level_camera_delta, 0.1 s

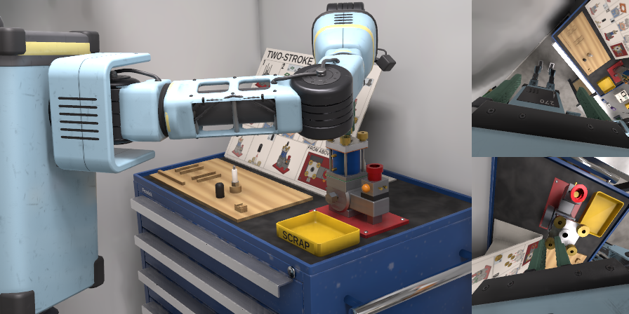R 199 383 1421, 0 100 0, -39 0 -92, 18. L -304 80 1588, 0 100 0, 93 0 -38, 110. Base. Camera 558, -2 29 96, 100 6 0

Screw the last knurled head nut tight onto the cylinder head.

R500500501500555500491 L500500500 B500500500
